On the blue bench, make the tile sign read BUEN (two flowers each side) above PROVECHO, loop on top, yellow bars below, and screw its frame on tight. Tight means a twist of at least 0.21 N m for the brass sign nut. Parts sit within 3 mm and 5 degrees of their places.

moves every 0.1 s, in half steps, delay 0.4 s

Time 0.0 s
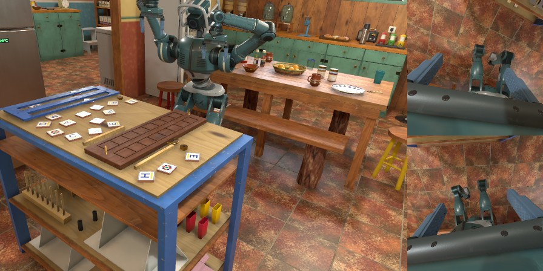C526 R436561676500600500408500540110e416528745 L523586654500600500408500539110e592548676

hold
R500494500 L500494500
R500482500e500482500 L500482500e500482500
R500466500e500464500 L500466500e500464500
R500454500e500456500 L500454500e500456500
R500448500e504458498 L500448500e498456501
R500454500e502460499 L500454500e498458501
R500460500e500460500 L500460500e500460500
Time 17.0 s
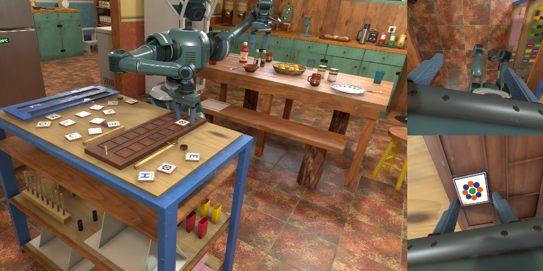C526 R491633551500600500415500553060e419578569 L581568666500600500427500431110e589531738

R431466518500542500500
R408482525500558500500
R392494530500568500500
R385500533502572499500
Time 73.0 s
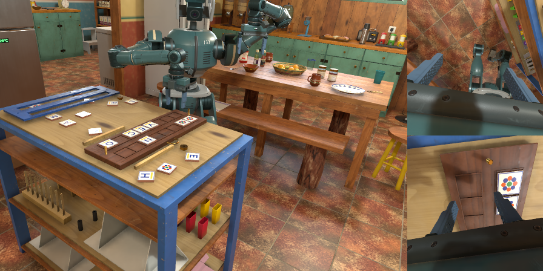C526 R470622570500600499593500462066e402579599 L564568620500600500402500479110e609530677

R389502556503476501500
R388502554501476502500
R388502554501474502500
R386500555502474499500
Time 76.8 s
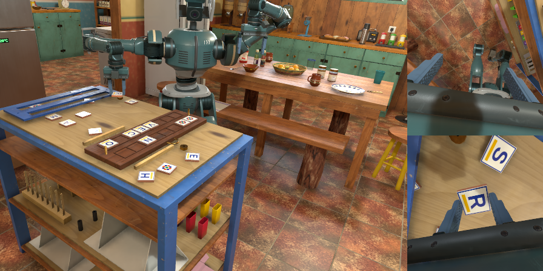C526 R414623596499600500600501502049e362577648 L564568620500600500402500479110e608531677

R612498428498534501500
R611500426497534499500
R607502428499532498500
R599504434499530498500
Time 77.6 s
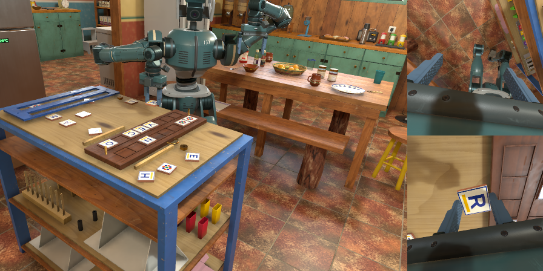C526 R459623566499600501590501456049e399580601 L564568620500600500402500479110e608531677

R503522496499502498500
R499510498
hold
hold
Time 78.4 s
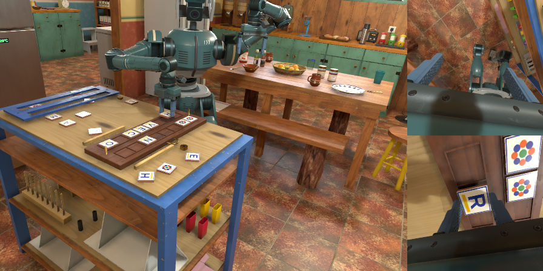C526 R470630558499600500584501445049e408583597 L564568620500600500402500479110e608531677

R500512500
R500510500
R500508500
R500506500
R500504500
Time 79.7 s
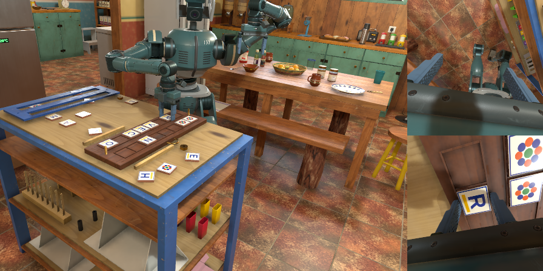C526 R470635558499600500583500444060e408584597 L564568620500600500402500479110e608531677

R494468501500496500500
R481450502500490500500
R457448503500480500506
R428464503500466500500
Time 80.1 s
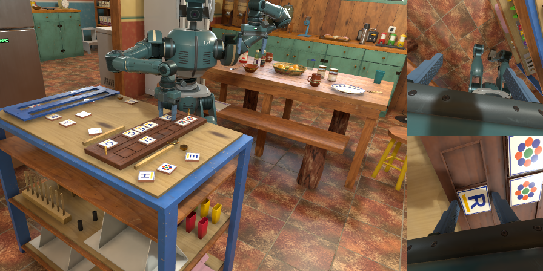C526 R470633558499600500583500444060e408584597 L564568620500600500402500479110e608531677

R403482507500454500500
R386492508500444500500
R380498509500440500500
R377502508500440500500e424494563
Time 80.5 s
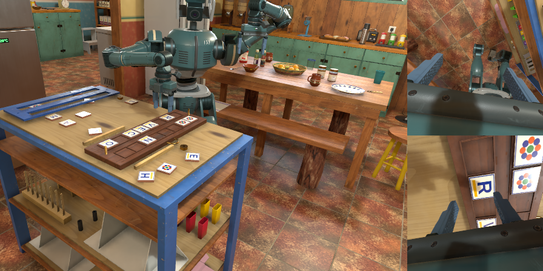C526 R461624558499600500591500458066e401580600 L564568620500600500402500479110e608531677

R377502508500440500500e433490563
R377500508500438500500
R378500510500438500500
R377500508499440503500
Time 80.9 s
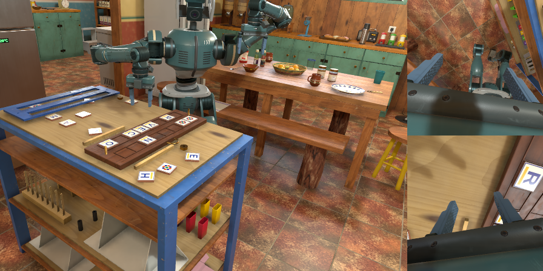C526 R432623561500600499600500507066e383579613 L564568620500600500402500479110e608530678

R377500508499440503500
R380500509501438502500
R382506508500440500500
R394512507500448500500
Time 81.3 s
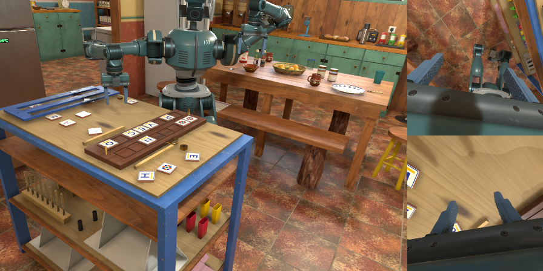C526 R408623563500600499589500546066e371579627 L564568620500600500402500479110e608531677

R420524505498460501500
R451540504499474503500
R474542501501486502500
R491530500
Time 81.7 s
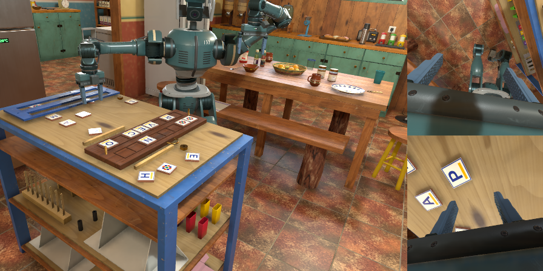C526 R380624565501600500559500581066e366578637 L564568620500600500402500479110e608531677

R498516501
hold
hold
hold
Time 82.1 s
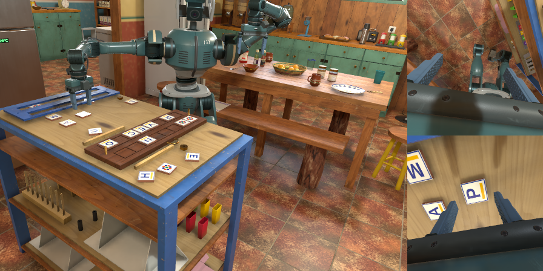C526 R375631565500600500551500586066e365579639 L564568620500600500402500479110e608530677

hold
R500508500
R500520500
R499528498
R501530497
R502524499
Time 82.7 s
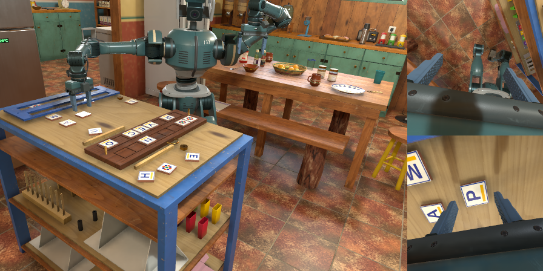C526 R375634566500600500551500586066e365579639 L564568620500600500402500479110e608530677

R500514500498500501474
hold
hold
hold
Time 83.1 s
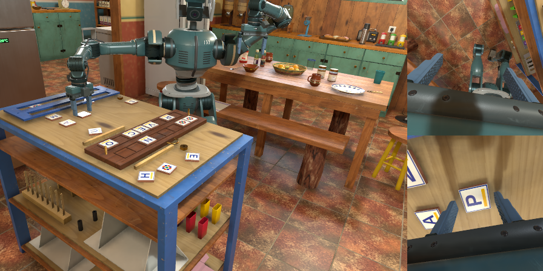C526 R375639565500600500551500586066e365580639 L564568620500600500402500479110e608530677

R500500500
hold
R500498500
R500490500
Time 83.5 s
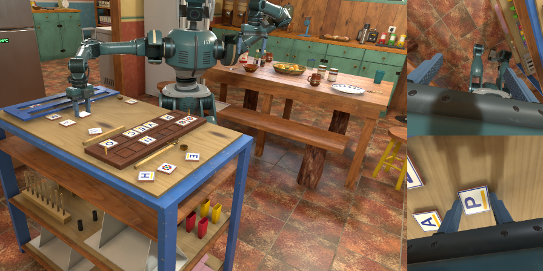C526 R375639565499600499551501586049e365580639 L564568620500600500402500479110e608530677

R503476501
R514454502500494500500
R529436501500486500500
R561434502500474500500
R591448505503462501500
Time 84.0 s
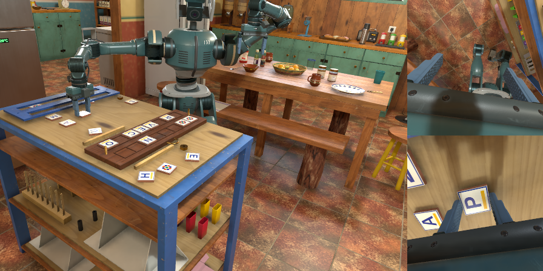C526 R375637565500600499551501586049e365580640 L564568620500600500402500479110e608530677

R614470507503452501500e514494464
R627488505500446500500e521496456
R630498506500444500500e525500450
R632502507502444499500e538502440
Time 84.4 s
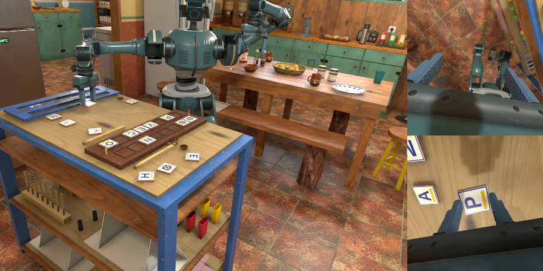C526 R388624566499600500533501594049e366579637 L564568620500600500402500479110e608530677

R634500506502444499500
R632500507500444500500
R632500507499444498500
R631500505501444497500
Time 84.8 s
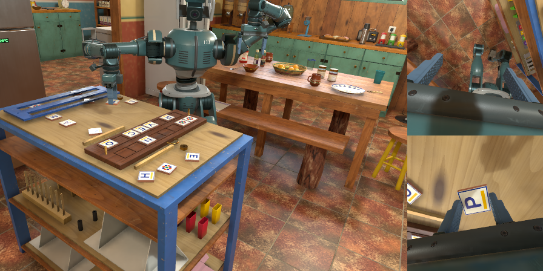C526 R417623567499600500491500600049e372579625 L564568620500600500402500479110e608530677

R632500507502444499500
R630500506500446500500e588494438 Le499500498
R618504505498450501500
R602508504499458498500
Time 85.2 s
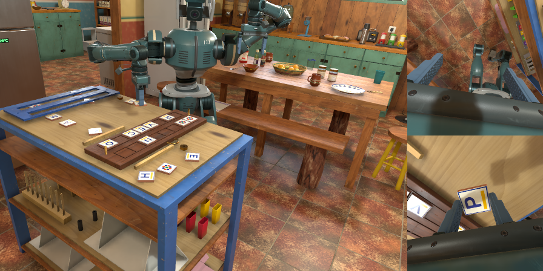C526 R446623568500600500450500587049e386580610 L564568620500600500402500479110e608530677

R571524506499470498500
R541536502500482500500
R515532499
R504522500
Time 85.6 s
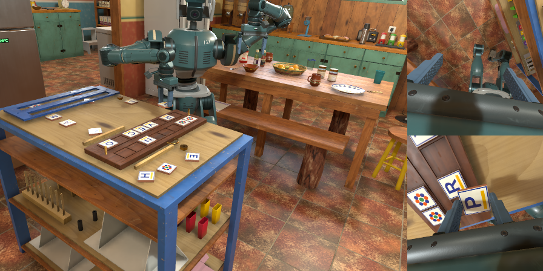C526 R472624569499600500422499562049e405579598 L564568620500600500402500479110e608530677

R500510500
hold
hold
R500504500499500498500
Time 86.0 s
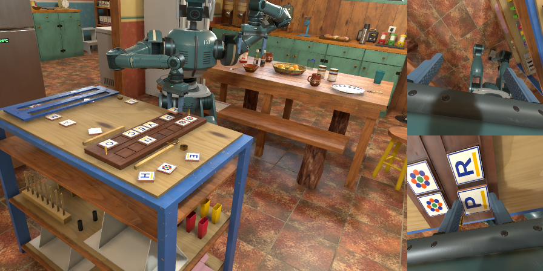C526 R478630569499600500417499555049e409582596 L564568620500600500402500479110e608530677

R500510500
R500512500
R500510500502500499500
R500510500
R500508500
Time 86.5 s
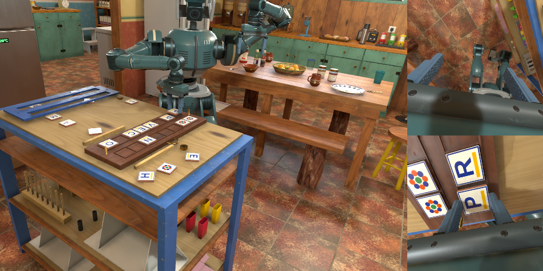C526 R478631569500600500417500555049e409583597 L564568620500600500402500479110e609530677

R500506500
R500504500
hold
hold
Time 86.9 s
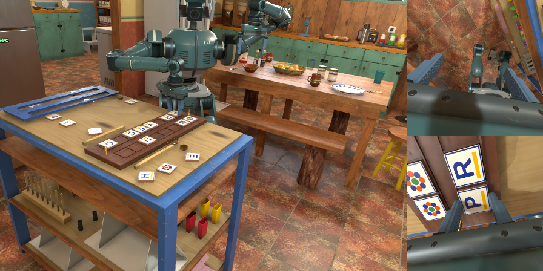C526 R478634569500600500417500555049e409584597 L564568620500600500402500479110e609530677

R500502500500500500511
hold
hold
hold
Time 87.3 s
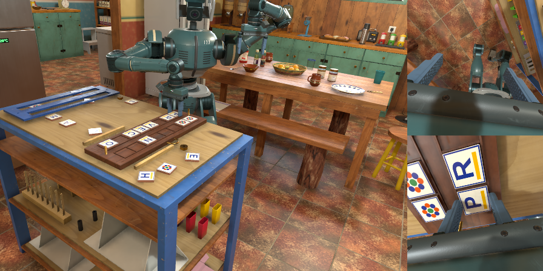C526 R478634569501600500417500555049e409584597 L564568620500600500402500479110e609530677

R500494500
R500484500
R494468501500504500500
R482450504500510500500
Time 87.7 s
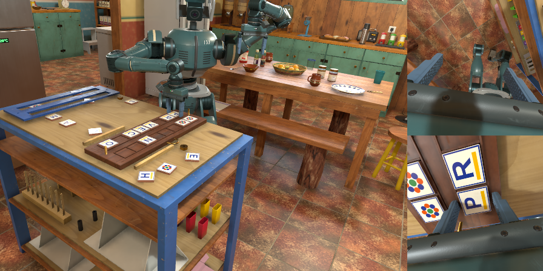C526 R478634569500600500417500555060e409584597 L564568620500600500402500479110e609530677

R458448509500526500500
R430464516500548500500
R406484521500564500500
R389494527500574500500
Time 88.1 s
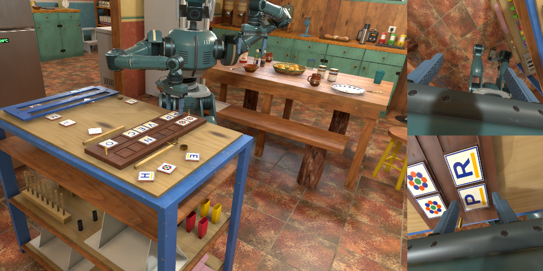C526 R475626570501600500420501561060e407581597 L564568620500600500402500479110e609530677

R381500529502580499500
R379502530503582501500
R379500530503582501500
R380500527500580500500
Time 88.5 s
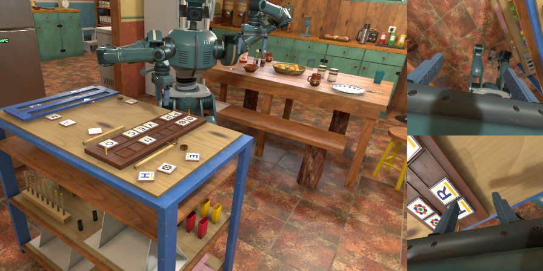C526 R457622574501600499453501588060e390580607 L564568620500600500402500479110e609530677

R380502527500580500500
R380500527503582501500
R382500528503582501500
R381500529500580500500
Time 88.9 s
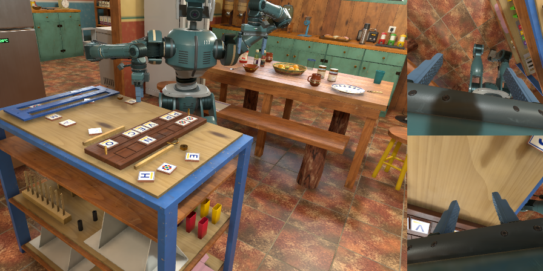C526 R430622581501600499514501599060e371579627 L564568620500600500402500479110e609530677

R378500528500580500500
R378500528502580499500e482496582
R380502527502582499500
R380500527501582502500
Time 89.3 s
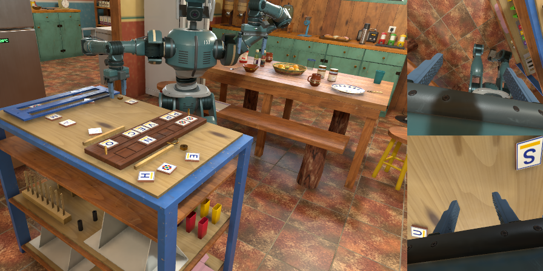C526 R400622589500600499575500567060e362577649 L564568620500600500402500479110e609530677

R379500530501580502500
R381500529500580500500e499500545
R386504526500576500500
R398508523501568502500
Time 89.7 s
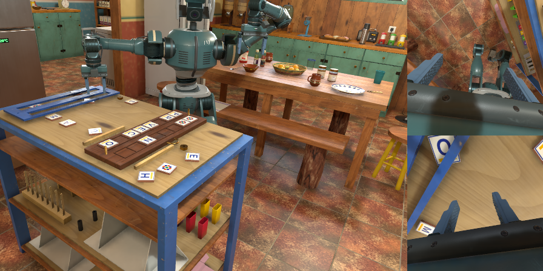C526 R373622595500600500600500509060e359576666 L564568620500600500402500479110e608531677

R420520519501554502500
R450536511501534502500
R476538505500516500500
R492528502
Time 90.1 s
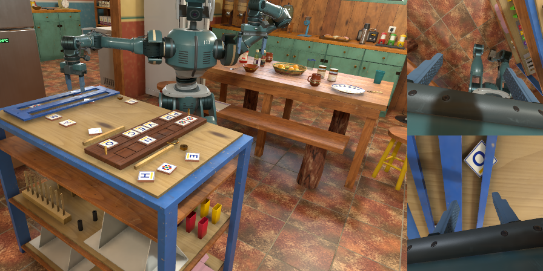C526 R352623600500600500592499460060e359575675 L564568620500600500402500479110e608530677

R498514501
R500506500501500502500
hold
hold
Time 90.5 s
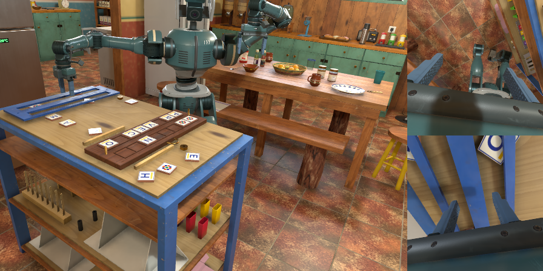C526 R344630602501600500584499445060e359575675 L564568620500600500402500479110e609531677

hold
hold
R502508499
R500518500
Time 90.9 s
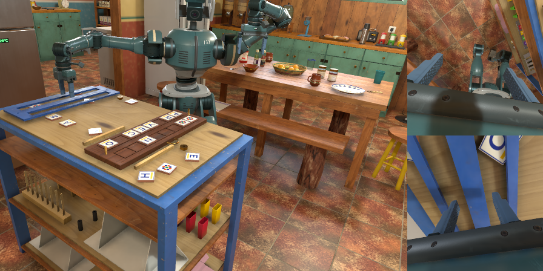C526 R344631602500600500584500445060e359575675 L564568620500600500402500479110e608531677

R500526500501500502500
R500528500
R500522500
R500512500
R500504500
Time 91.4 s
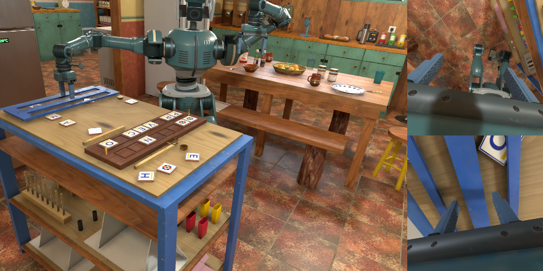C526 R344635602499600500584501445060e359574675 L564568620500600500402500479110e608531677

hold
R500500500500500500468
hold
hold
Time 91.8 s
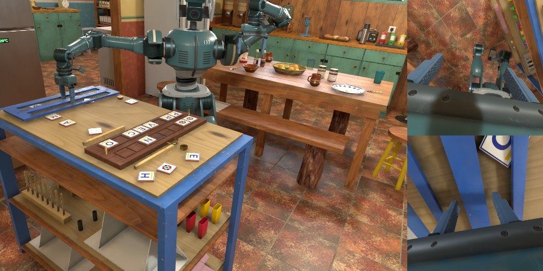C526 R344638602499600500584501445060e359574675 L564568620500600500402500479110e608530677

hold
hold
hold
hold
R500490500
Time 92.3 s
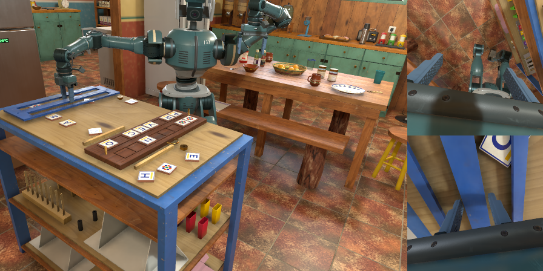C526 R344638602499600500584501445039e359574675 L564568620500600500402500479110e608530677

R500478500e500506504
R501454502e500508504
R503434501
R506438495
R516454488500502500500
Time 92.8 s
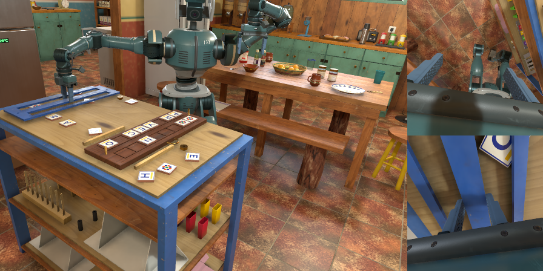C526 R344636602499600501584501445039e359575675 L564568620500600500402500479110e608530677

R532474474500504500500
R548490461500504500500
R560498453500506500500
R567498446500506500500
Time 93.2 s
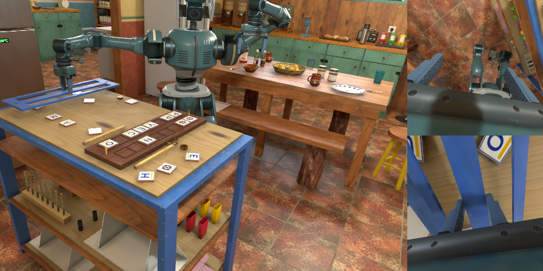C526 R346623601499600501583501444039e359575674 L564568620500600500402500479110e609530677

R569498445500506500500
R569498445500506500500
R569498445499506498500
R570498446499506498500
